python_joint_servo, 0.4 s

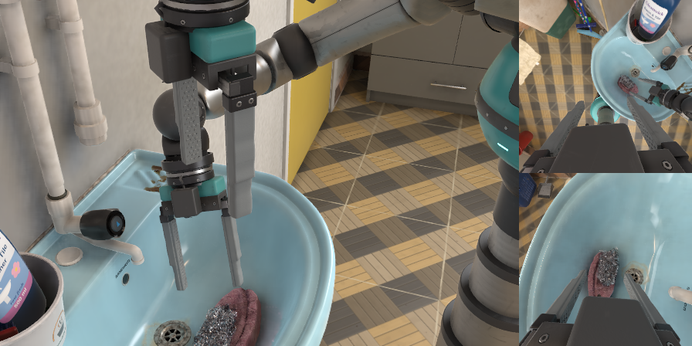R joints 29 50 -36 96 78 -77 -23, 406 -190 816, 9 45 -89, 76 -61 -24, 70. L joints 111 4 -95 61 -70 97 -123, 461 -38 1099, 0 0 -100, 0 -100 0, 80. Torso joints 241. Camera 628 317 1365, -42 -71 -56, -86 51 0
right.servo_j([0.503, 0.877, -0.623, 1.675, 1.358, -1.341, -0.405])
right.gripper.move(0.070)
left.servo_j([1.933, 0.067, -1.658, 1.057, -1.225, 1.694, -2.146])
left.gripper.move(0.080)
torso.move(0.241)

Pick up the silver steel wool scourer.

right.servo_j([0.498, 0.862, -0.632, 1.661, 1.343, -1.328, -0.411])
